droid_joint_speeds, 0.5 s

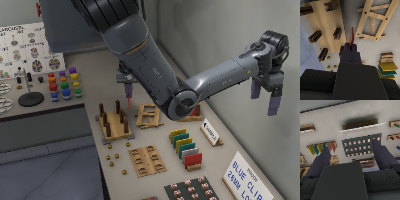R joints 24 -9 -10 79 -14 -105 26, 546 -97 368, 0 0 -100, 0 -100 0, 94. L joints -21 59 -25 96 -43 -34 154, 214 427 163, 1 0 -100, 95 -32 1, 3. Torso joints 751. Base. Camera -82 -958 1035, 23 81 -54, 96 -29 -3

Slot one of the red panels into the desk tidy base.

[0.00, 0.00, 0.00, 0.00, 0.00, 0.00, 0.00, 0.00, -0.44, -0.02, 0.43, -0.02, 0.08, 0.11, 0.31, 1.00, 0.001, 0.000, 0.000, 0.000]
